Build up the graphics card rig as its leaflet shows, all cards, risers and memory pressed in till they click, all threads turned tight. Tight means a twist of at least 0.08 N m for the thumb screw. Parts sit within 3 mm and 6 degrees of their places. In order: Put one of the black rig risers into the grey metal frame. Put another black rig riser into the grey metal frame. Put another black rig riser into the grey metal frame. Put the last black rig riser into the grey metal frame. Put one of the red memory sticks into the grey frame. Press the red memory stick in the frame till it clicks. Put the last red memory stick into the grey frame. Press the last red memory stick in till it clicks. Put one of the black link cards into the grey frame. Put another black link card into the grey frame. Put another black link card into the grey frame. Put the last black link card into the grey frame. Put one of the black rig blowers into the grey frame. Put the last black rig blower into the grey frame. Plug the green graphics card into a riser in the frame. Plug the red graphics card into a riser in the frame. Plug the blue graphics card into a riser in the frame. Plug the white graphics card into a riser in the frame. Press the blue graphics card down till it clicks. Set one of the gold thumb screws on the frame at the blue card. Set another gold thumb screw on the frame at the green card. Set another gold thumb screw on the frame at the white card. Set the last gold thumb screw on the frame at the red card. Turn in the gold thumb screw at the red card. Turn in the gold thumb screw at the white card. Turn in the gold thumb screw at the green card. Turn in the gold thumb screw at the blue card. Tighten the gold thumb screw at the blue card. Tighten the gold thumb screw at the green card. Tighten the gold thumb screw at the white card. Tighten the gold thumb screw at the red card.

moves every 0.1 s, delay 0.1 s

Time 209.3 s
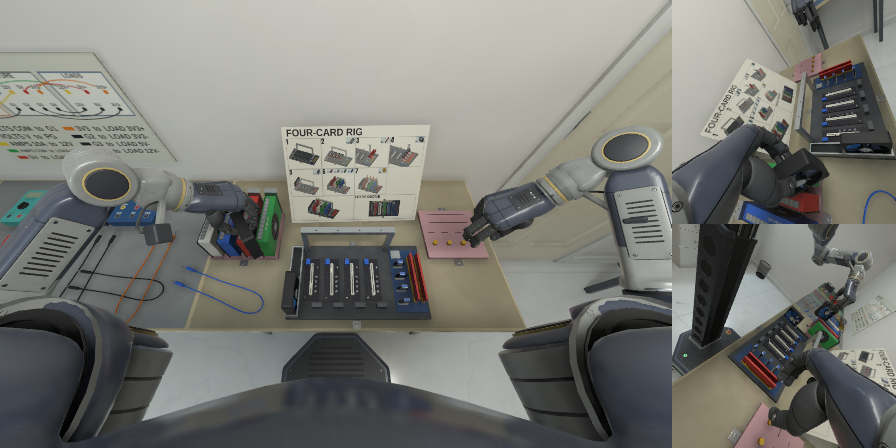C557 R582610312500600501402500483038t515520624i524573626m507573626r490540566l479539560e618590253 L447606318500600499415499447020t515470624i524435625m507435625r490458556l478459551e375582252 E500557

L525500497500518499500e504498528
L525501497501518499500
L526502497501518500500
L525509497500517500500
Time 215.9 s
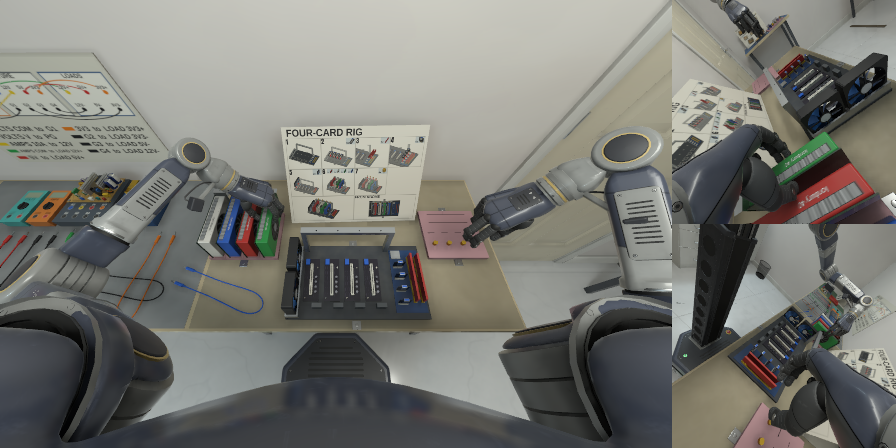C557 R582610312500600501402500483038t515520624i524573626m507573626r490540566l479539560e618590253 L448633343500600500400500501032t515477624i523430626m506430625r490460566l478461559e386589279 E500557

Lt502478494i499510497m500510496r500500498l501499498
Lt504463486i498517494m500516493r500500497
L499497499t504460483i498520494m499518492l501499497
L500492499t504460483i498521493m499519492r500500497
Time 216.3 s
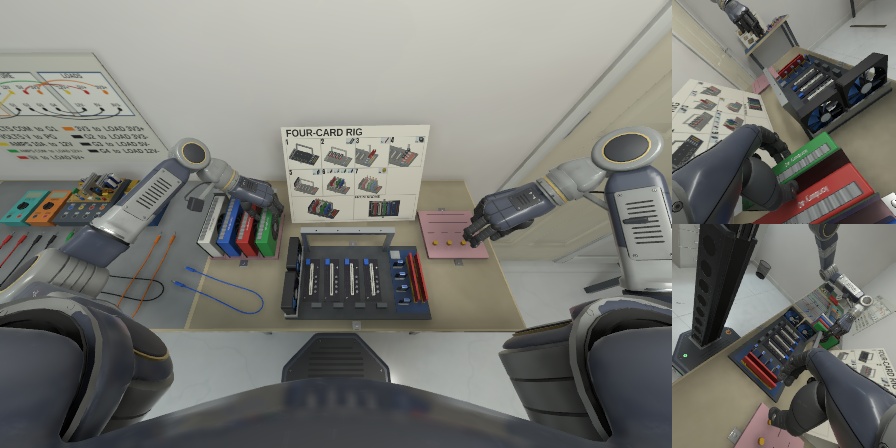C557 R582610312500600501402500483038t515520624i524573626m507573626r490540566l479539560e618590253 L448633343500600500400500501030t515476624i524431625m506431625r490460565l479461558e386589279 E500557

L501483497r500500497l500500498
L503474494l500500498
L507468489t505461483r500500497l500500498
L512465484e494486501
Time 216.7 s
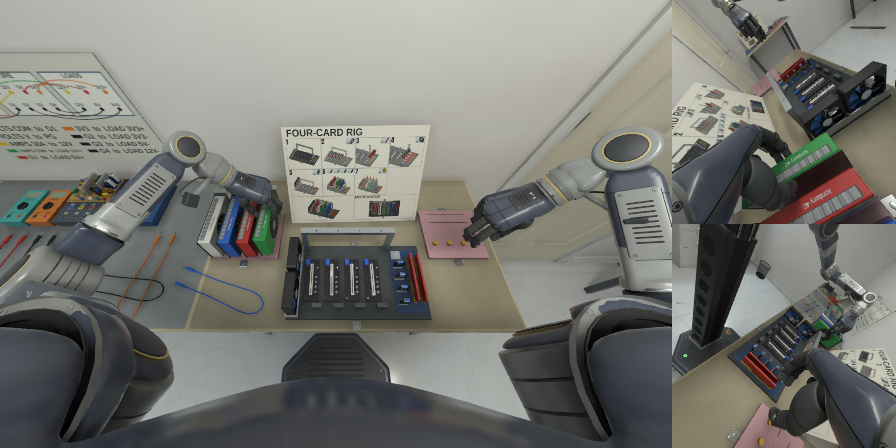C557 R582610312500600501402500483038t515520624i524573626m507573626r490540566l479539560e618590252 L449627342500600500400500501028t514475624i524432625m506431625r490460561l479460555e386587279 E500557

L517464479r500499497l500499498e493485500
L521463474e494485501
L525464470500500500500e496486503
L529468468t506461483r500499498l500499498e499488506
